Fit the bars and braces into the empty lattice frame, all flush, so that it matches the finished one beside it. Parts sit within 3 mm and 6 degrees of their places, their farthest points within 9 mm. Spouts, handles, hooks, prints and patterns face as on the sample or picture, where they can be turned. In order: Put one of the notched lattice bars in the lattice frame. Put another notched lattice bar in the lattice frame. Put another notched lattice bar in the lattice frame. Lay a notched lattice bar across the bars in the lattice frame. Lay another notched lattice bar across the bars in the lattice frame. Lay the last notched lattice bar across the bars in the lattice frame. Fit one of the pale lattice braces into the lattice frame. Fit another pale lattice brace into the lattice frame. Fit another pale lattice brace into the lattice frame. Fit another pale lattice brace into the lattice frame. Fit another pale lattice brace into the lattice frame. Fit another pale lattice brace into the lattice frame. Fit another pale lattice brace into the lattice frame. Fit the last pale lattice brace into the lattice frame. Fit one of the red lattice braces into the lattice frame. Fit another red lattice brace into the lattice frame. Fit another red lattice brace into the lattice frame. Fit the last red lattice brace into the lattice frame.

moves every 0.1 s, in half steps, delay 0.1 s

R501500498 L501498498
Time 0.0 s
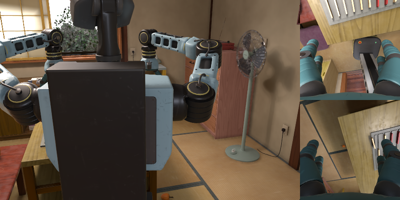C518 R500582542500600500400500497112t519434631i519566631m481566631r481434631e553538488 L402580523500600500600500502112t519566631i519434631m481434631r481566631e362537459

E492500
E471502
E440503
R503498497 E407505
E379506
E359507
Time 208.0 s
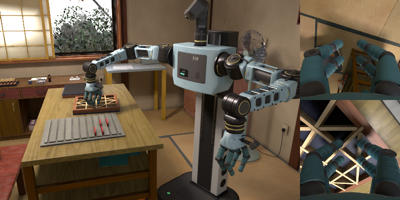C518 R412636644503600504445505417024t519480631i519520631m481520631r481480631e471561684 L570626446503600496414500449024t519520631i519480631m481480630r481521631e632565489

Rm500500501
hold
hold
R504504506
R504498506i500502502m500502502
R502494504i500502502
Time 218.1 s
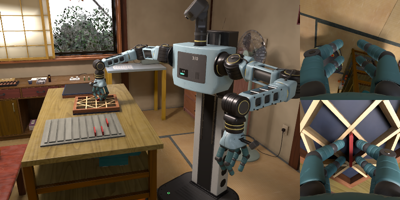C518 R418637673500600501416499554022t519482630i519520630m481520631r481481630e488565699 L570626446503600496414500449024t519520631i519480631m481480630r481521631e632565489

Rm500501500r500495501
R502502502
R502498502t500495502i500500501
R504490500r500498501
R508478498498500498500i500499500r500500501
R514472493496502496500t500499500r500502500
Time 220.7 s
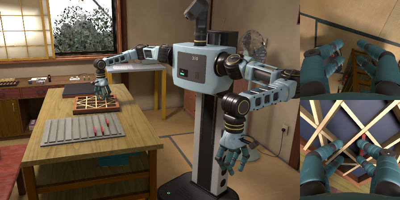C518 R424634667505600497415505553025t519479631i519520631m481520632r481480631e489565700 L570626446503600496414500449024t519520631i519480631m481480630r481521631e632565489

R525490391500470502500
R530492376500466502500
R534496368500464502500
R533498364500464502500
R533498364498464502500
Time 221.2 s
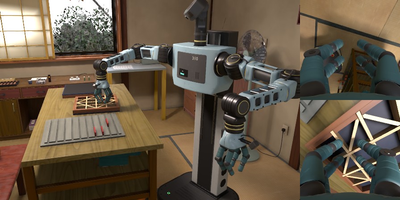C518 R429633642503600500405503531025t519479631i519520631m481520632r481480631e481563694 L570626446503600496414500449024t519520631i519480631m481480630r481521631e632565489

R533498364498466502500
R533498364498464502500
R535500362498464502500e434482419 Le498500498
R533500364498464502500e435478407
R533502366498466502500
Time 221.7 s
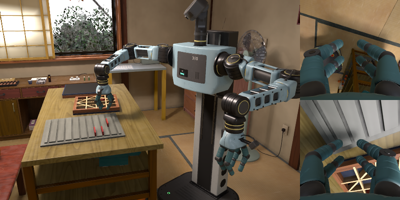C518 R436633613502600500400502506025t519479631i519520631m481520632r481480631e468560680 L570626446503600496414501449024t519520631i519480631m481480630r481521631e632565489

R532504370498466502500
R530506378498466502500
R527510395498466502500
R522512417498468502500
R515514443498474502500
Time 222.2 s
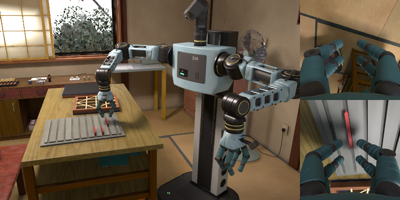C518 R441634589500600501402501482025t519479631i519520631m481520632r481480631e458558660 L570626446503600496414500449024t519520631i519480631m481480630r481521631e632565489

R508514466498480500500
R503510484498488500500
hold
hold
hold
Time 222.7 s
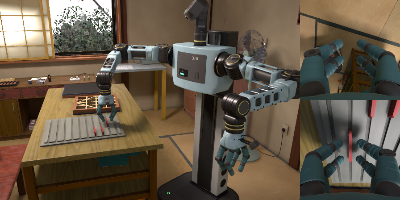C518 R442636584500600500404500473025t519479631i519520631m481520632r481480631e457559656 L570626446503600496414500449024t519520631i519480631m481480630r481521631e632565489

hold
hold
R500500504
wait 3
R502518504t500505500i500494500m500494500r500505500
R502532504
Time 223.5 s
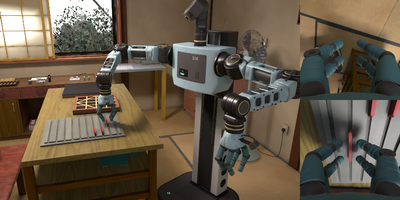C518 R442637584500600500404500473022t519480631i519519631m481519632r481480631e457559656 L570626446503600496414500449024t519520631i519480631m481480630r481521631e632565489

R502532504t500505500i500494500m500494500r500505500
Rt500505500i500494500m500494500r500505500
Rt500505500i500494500m500494500r500505500
Rt500505500i500494500m500494500r500505500
Rt500506500i500494500m500494500r500505500
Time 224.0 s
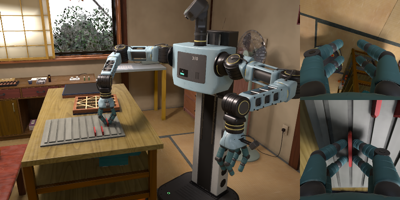C518 R442641584500600500404500473005t519489631i519510632m481511632r481488631e457560655 L570626446503600496414500449024t519520631i519480631m481480630r481521631e632565489

Rt500506500i500499500m500493500r500505500
Rt500502499i500496498m500496498r500502499
R502502502t500513493i500478488m500479488r500519490
R502492502t500523485i500462473m500464473r500534476
R500474504t500530479i500456462m500457462r500541465e502484504
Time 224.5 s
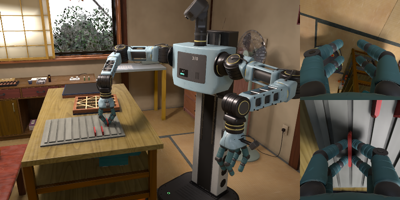C518 R442641584500600500404500473000t519492631i519508631m481508631r481492630e457560655 L570626446503600496414500449024t519520631i519480631m481480630r481521631e632565489

R497452512500498500500r500540466
R491440526500496500500t500528480m500458463
R480442549500490500500
R468452576498484500500t500528481
R457466598498478500500
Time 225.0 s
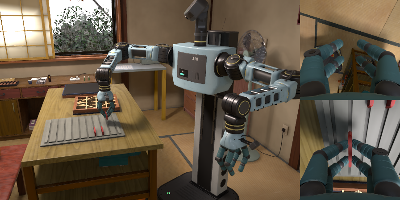C518 R439630591500600499405500468000t519493630i519508631m481508631r481492630e460557663 L570626446503600496414500449024t519520631i519480631m481480630r481521631e632565489

R449478613498476500500
R448490621498474498500
R446496621498474498500
R446498623498472498500
R446500623500474500500
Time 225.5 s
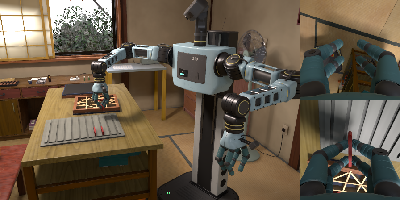C518 R428627615501600497413500451000t519493630i519508631m481508631r481492630e468560680 L570626446503600496414500449024t519520631i519480631m481480630r481521631e632565489

R448500623500474500500
R446500623500474500500
R446498623500472500500
R446500623500472500500
R448500621498472498500
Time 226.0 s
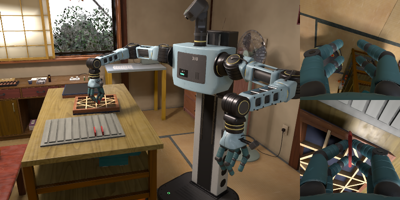C518 R417628640503600496424499435000t519493630i519508631m481508631r481492630e475562689 L570626446503600496414500449024t519520631i519480631m481480630r481521631e632565489

R448504621498474498500
R448506617500474500500
R451510611500474500500
R459516594500474500500
R468520576500476500500
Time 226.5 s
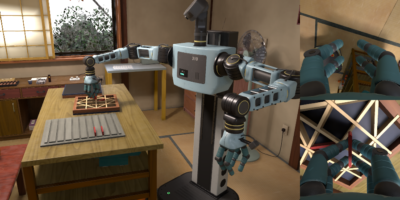C518 R406629664505600494437499422000t519493630i519508631m481508631r481492630e476562689 L569626446503600496414500449024t519520631i519480631m481480630r481521631e632565489

R476520551500480500500
R486518531500486500500
R493512514
R498506506502496500500
R502500502502498502500
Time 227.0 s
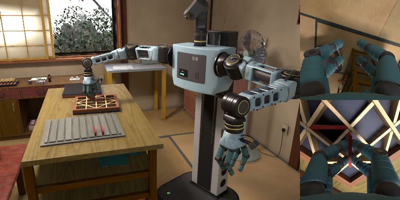C518 R403633671506600495445499416000t519493630i519508631m481508631r481492630e473562687 L569626446503600496414500449024t519520631i519480631m481480630r481521631e632565489

R502498500
R502498500
Rt500527482i500457461r500539467
hold
hold
R504498498
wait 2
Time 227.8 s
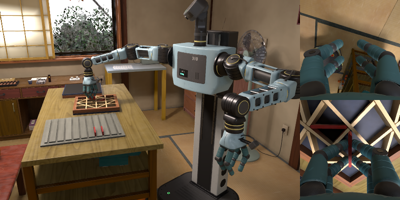C518 R403633671506600495446499416000t519493630i519508631m481508631r481492630e474562687 L569626446503600496414500449024t519520631i519480631m481480630r481521631e632565489

hold
hold
R500508500498500498500
R500514500
R498514500
R496508502
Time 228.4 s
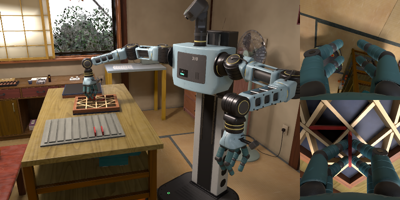C518 R403634670507600495446499416000t519493630i519508631m481508631r481492630e473562686 L569626446503600496414500449024t519520631i519480631m481480630r481521631e632565489

R500506502504500506500
R502508500509500512500
R506510500509500512500
R504510498504500510500
R504508500
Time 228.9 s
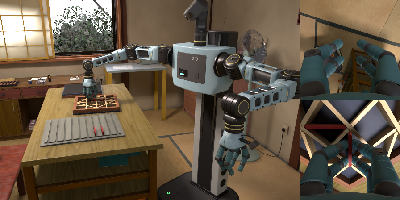C518 R403636670501600498446499416000t519493630i519508631m481508631r481492630e475563688 L570626446503600496414500449024t519520631i519480631m481480630r481521631e632565489

hold
hold
hold
Rt500521488i500465474m500465474r500532478
Rt500508496i500486493m500486493r500512494
R502500500t500499500i500501500m500501500r500499500
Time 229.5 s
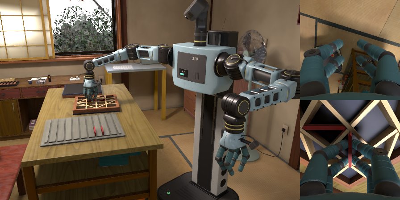C518 R403637670500600499446499416000t519492630i519508631m481508631r481492630e475563689 L570626446503600496414500449024t519520631i519480631m481480630r481521631e632565489

Rt500497500i500503500m500503500r500497500
Rt500496500i500505500m500505500r500496500
Rt500489500i500512499m500512499r500489500
Ri500510500m500510500
Rt500493501i500509500r500494501
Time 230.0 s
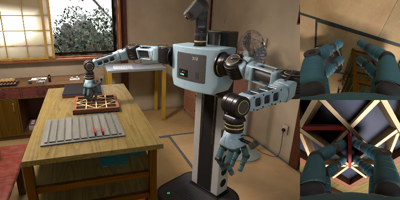C518 R403637670500600499446499416017t519483630i519516630m481516630r481484630e475563689 L570626446503600496414500449024t519520631i519480631m481480630r481521631e632565489

Rt500495501m500507501r500495501
Rr500496501
Rt500498501i500500501m500501500r500496501
R502498504i500499500
R502494504m500499500
R504484508502500498500r500497501
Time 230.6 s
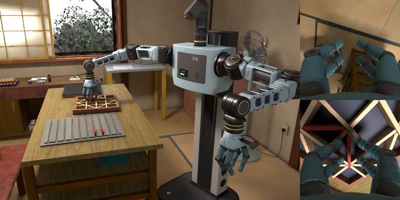C518 R403636670500600499446499416026t519479631i519521631m481521631r481479631e475563689 L570626446503600496414500449024t519520631i519480631m481480630r481521631e632565489

R506474510504502498500r500499500
R511474515506502498500t500501500r500501500
R515480521508502496500r500502500
R513490519
R511498515506500496500
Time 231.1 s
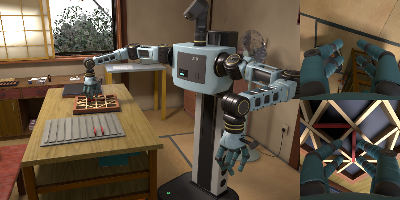C518 R405632673502600502445503417025t519479631i519521631m481521631r481479631e477562690 L570626446503600496414500449024t519520631i519480631m481480630r481521631e632565489

R506512510
R504522506
R504530504
R504534504m500499500
R502528504i500498500
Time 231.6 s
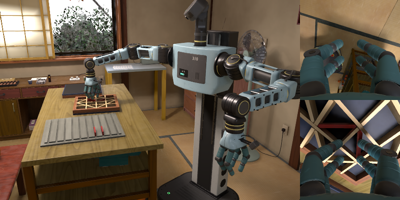C518 R405635674503600504445505417026t519479631i519522631m481521631r481480631e476563690 L570626446503600496414500449024t519520631i519480631m481480630r481521631e632565489

hold
hold
Ri500498501m500499501
hold
Ri500497501
R504508506
